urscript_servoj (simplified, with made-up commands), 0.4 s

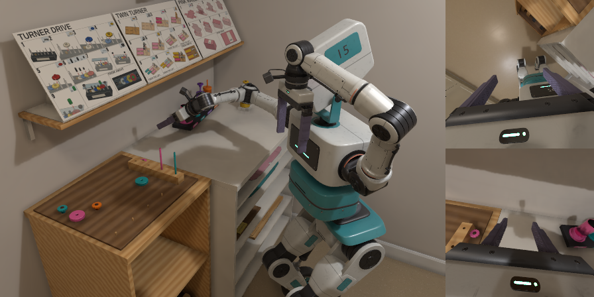R joints 94 76 -83 111 39 -88 -103, 548 -535 146, 58 -59 -56, -71 -70 0, 68. L joints 162 30 -107 92 -28 109 -116, 274 133 351, 0 0 -100, 0 -100 0, 128. Torso joints 248. Base. Camera 789 1044 876, -27 -83 -48, -95 31 0
right: servoj([1.6361, 1.3208, -1.4538, 1.9301, 0.6882, -1.5329, -1.7966])
right: rq_move(119)
left: servoj([2.8269, 0.5172, -1.8752, 1.6060, -0.4807, 1.9028, -2.0333])
left: rq_move(0)
set_torso([0.248])
set_base([0.000, 0.000, 0.0000])

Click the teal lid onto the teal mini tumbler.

right: servoj([1.6597, 1.0053, -1.4652, 1.7146, 0.7223, -1.6174, -1.7505])
left: servoj([2.8266, 0.5170, -1.8751, 1.6027, -0.4796, 1.9051, -2.0341])
set_torso([0.247])
set_base([0.000, 0.000, -0.0001])
